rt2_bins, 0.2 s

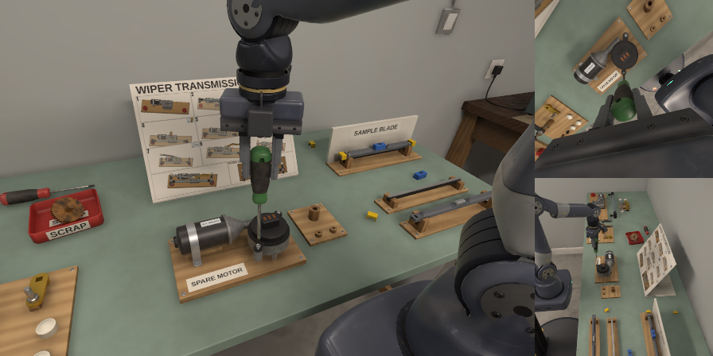R 341 192 1106, -1 0 -100, -43 -90 0, 33. Base. Camera -22 348 1359, 75 -35 -56, -40 -92 4

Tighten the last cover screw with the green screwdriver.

0 129 128 127 128 128 134 200 128 128 128
